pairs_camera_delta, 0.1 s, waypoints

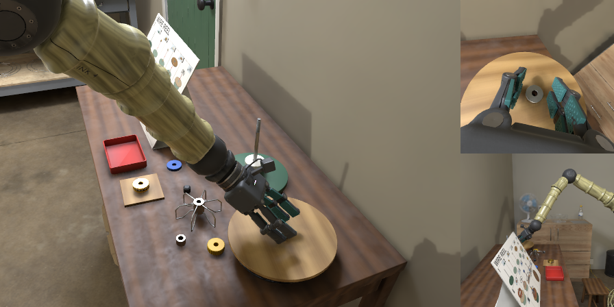R 117 149 838, 72 65 26, -24 58 -78, 52. Camera 697, 4 -80 -60

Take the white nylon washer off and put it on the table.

position x=+0 y=-45 z=-22 rotation rx=+0.1 ry=-0.2 rz=-0.1
